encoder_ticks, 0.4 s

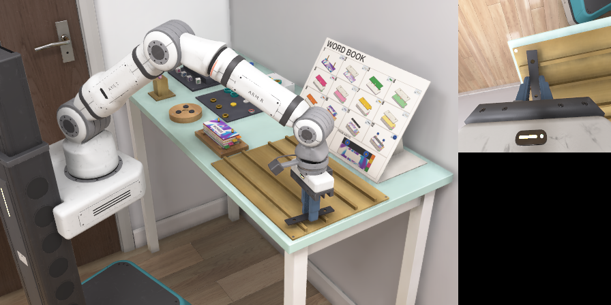R joints 76 46 70 0 64 -53, 218 -645 27, 0 0 -100, 40 92 0, 19. Torso joints 405. Base. Camera -637 -1232 810, 61 60 -51, 68 -73 -4
2915,2573,2844,2048,2775,1450,19,405,0,0,2048

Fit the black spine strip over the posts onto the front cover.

2888,2474,2918,2048,2800,1552,17,405,0,0,2048
